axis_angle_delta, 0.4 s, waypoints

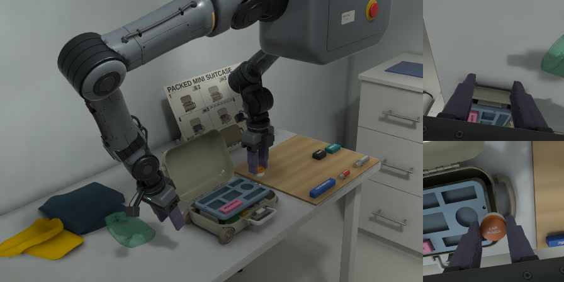R 229 -34 122, 0 0 -100, 2 -100 0, 36. L 208 329 117, 1 -37 -93, 100 3 0, 50. Base. Camera -732 1076 877, 66 -63 -41, -70 -71 -4

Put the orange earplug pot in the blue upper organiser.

right position: 0.4 4.5 -1.4; rotation: 0.74 -0.02 -0.67 0.1; gripper: 2.9
left position: 0.0 0.0 0.0
base: 0.0 0.0 0.0
